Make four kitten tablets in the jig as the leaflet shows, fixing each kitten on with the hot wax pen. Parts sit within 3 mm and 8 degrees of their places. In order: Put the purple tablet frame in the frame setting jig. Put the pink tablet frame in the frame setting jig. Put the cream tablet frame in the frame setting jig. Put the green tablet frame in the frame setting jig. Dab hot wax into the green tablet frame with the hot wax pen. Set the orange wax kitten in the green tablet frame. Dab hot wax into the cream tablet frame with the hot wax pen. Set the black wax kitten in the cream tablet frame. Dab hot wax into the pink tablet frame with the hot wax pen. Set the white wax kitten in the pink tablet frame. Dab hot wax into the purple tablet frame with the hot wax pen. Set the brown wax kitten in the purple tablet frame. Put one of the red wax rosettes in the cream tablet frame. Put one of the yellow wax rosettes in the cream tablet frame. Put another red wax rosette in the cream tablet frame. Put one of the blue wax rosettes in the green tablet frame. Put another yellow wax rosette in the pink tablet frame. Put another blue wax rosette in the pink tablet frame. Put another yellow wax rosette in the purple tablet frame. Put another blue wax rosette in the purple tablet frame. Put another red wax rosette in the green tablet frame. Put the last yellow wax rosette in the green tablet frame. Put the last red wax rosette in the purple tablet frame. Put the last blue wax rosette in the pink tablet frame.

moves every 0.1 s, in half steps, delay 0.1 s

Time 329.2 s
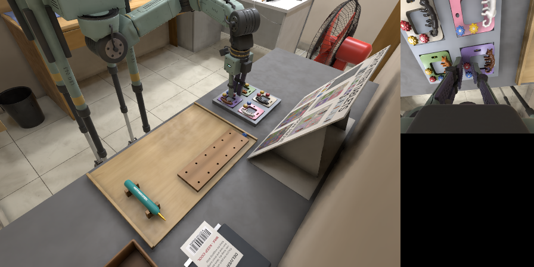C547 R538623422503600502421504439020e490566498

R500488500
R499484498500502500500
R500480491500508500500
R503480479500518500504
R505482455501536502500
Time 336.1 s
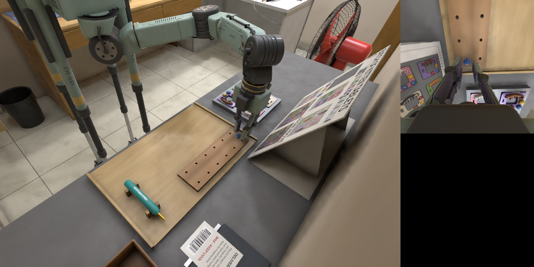C547 R538621370497600496429500570022e510575456

R500486500e497486499
R500488500498502501500
R500490500495500504500
R500494500492500511500
R499496498485500516500
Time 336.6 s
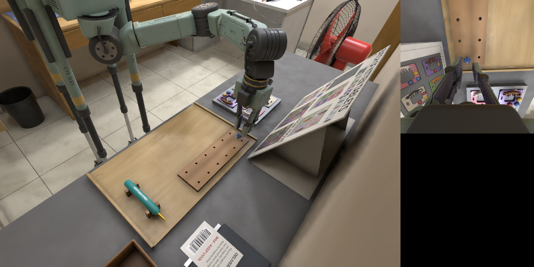C547 R538617370495600494429500570022e510573457

R499498498479500521500
R498498501479500521500
R500500500483500515500
R499500498491500509500
hold
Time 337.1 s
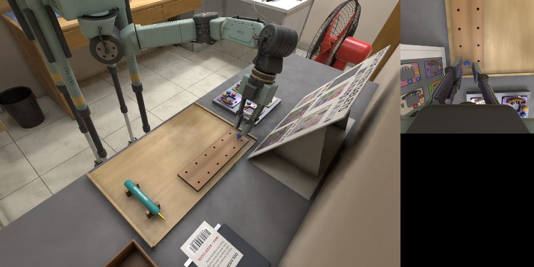C547 R537617370479595478429501570022e511581461

hold
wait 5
R500502500500502500500
R500504500
R500506500500506500500
R500510500500508500500e501500497
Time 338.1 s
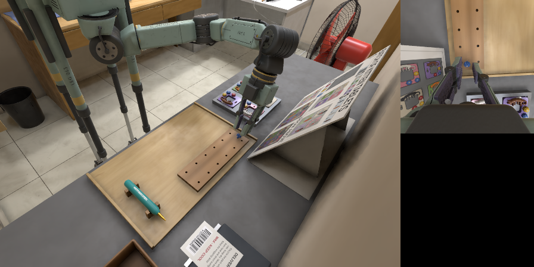C547 R537617370478595478430500571022e511582461

R502514499500506500500e501502497
R500518500500504500500e499504503
R500518500e498510505
R501514502
R500510500
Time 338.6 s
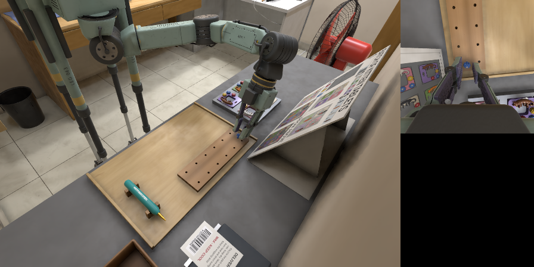C547 R537621370477595480433500574022e511583460

R500506500
hold
R500500500500500500489
hold
hold
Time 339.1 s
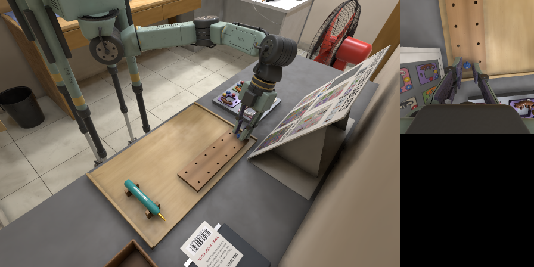C547 R537622370477595480433500574022e511584461

hold
R500500500500500500495
hold
hold
R500498500
R500496500
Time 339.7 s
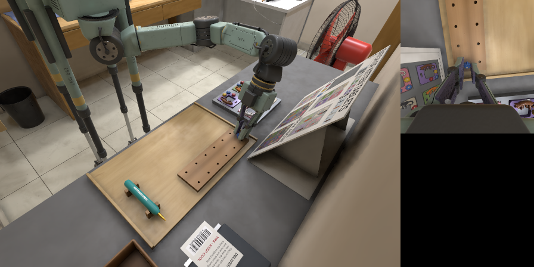C547 R537622370477595480433500574014e511584461

R500492500
R501488502
R504486509499506494500
R509484520500512487500
R515484537502520477500
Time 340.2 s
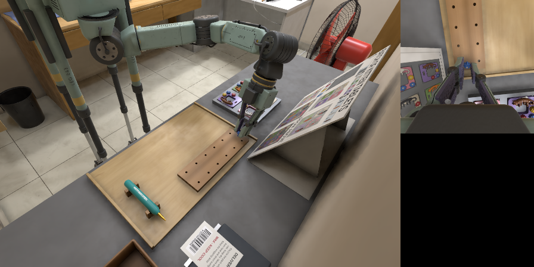C547 R538620370478595480434501576014e511583461

R521484550502528468500e487476546
R526488559504532463500e482474555
R527490562508534461500e478474557
R527494562512536461500
R526494565514536460500
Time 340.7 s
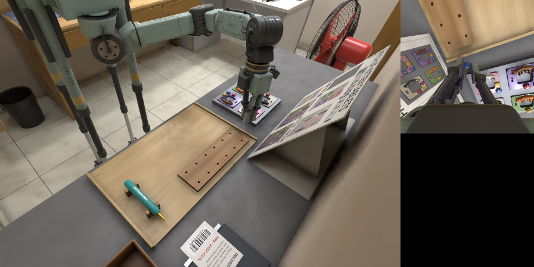C547 R544617383503599485458514590014e507577473

R526498565517536461500
R528500564518534463500
R527506560519532466500e469486552
R524508555520530468500
R518506542515522475500
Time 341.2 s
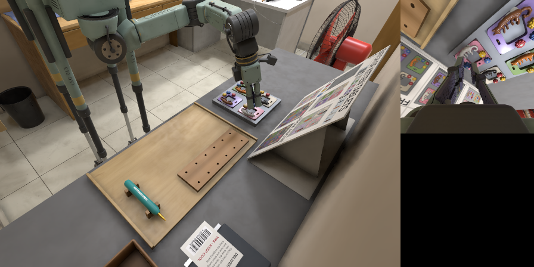C547 R551617400533594494493508599014e500574488

R510506526510514484500
R506504513
hold
hold
hold
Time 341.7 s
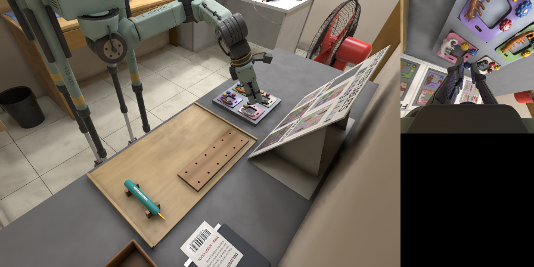C547 R554618407545589497506500600014e496574493

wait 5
R500502500502500499500
R500504500506498499500
R499508498512496497500
R499510498514494498500
R499512498513494498500
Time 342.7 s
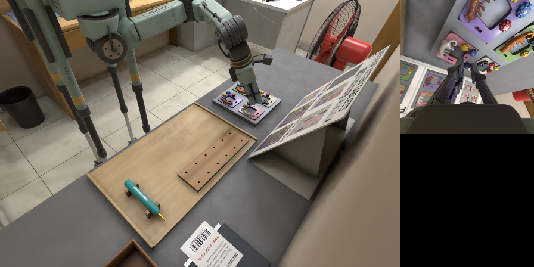C547 R554619407546589502504496600014e497572491

R499510498510496498500
R499506498
R500504500503500501500
hold
R500502500500500500500
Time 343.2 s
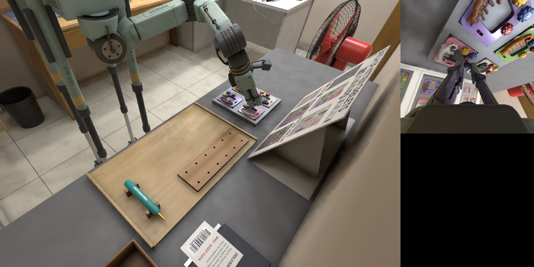C547 R553621406547588510501488599014e499570487

hold
hold
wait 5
R500502500
R500504500
R502506499501500502500
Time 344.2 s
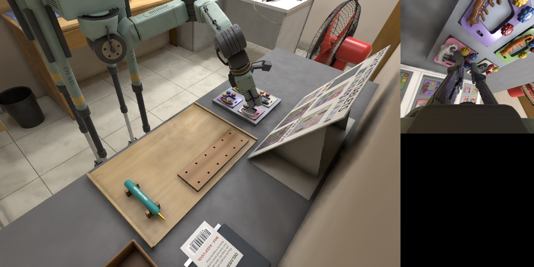C547 R553621406547588510501488599014e499571487

R502504499500500504500
R502506499497500508500
R502508499496500511500
R502508499498500510500
R501506502499500507500
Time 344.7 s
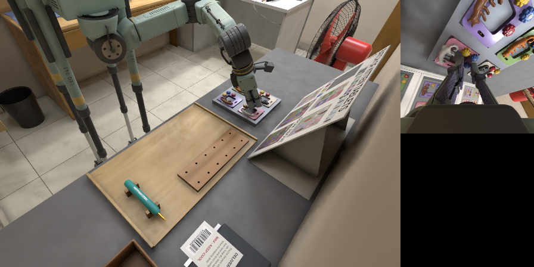C547 R554622406542591509502490599014e500572487

hold
R501500502
hold
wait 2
R500500500501500502510
R500500500501500502506
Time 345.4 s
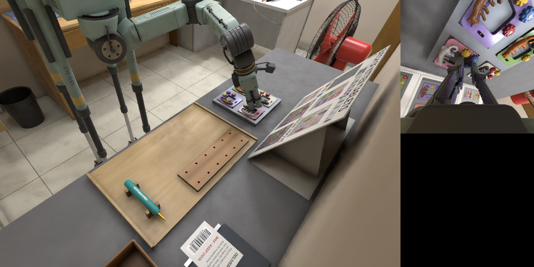C547 R554623406540591508502490599014e500573486

R500500500500500500500
hold
hold
R500496500
R500490500
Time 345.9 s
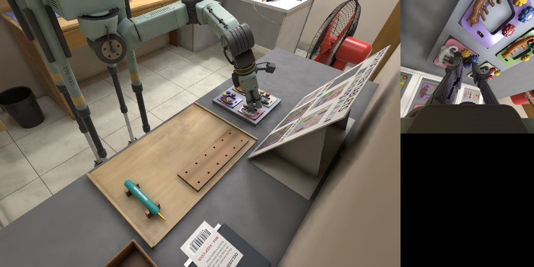C547 R554623406539592508502490599020e500573486

R500482500
R500478500e496482497
R499472503501500502500
R495466509501504506540
R488460521499508516540
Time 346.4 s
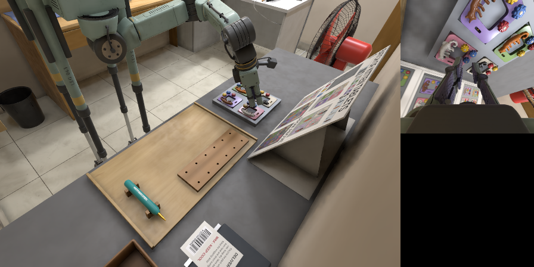C547 R554618406539592509502490599020e499570486

R483452535500512522540
R477446544499518529540
R472446549498520534540
R474452548497520535540e484482517
R476458547496518533540e478464515
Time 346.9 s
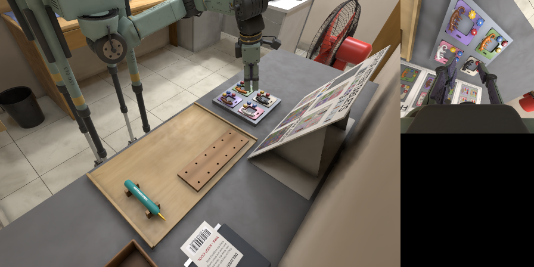C547 R549605416519598504517493598051e496568491

R481468535496514524540e483472510
R489482523498510514500e493488503
R495494509
R499498503
R500500500501500502500
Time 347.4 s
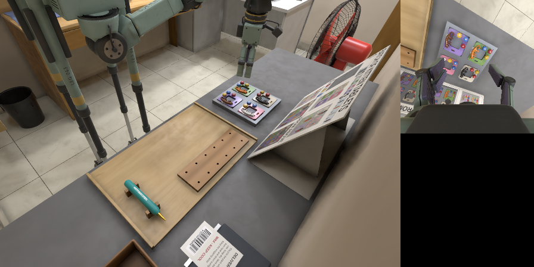C547 R545598424501600500529500596095e492563493

R500500500
hold
hold
hold
hold
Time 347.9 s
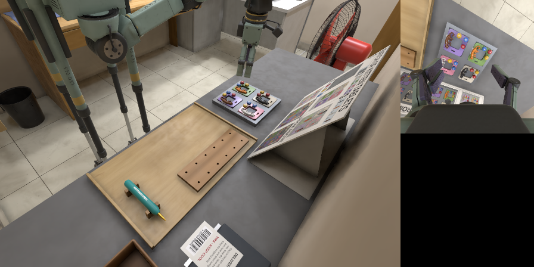C547 R545598424500600500529500596100e493563493

hold
hold
hold
hold
hold
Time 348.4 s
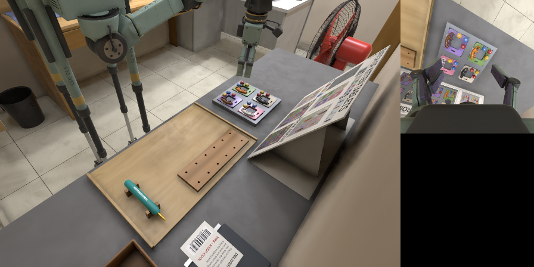C547 R545598424500600500529500596100e493563493

done
